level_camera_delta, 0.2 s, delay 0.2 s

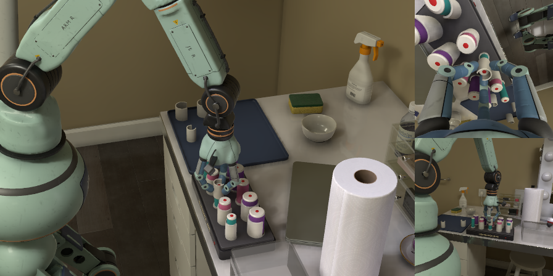R 26 1002 1201, -1 100 0, -69 0 72, 21, tips 0 -19 146, 17 10 146, -15 8 146. Base. Camera 1101, 0 58 81, 100 0 0

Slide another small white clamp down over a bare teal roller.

R500526500500500500485t500509496i486493494m513492494 B500500500
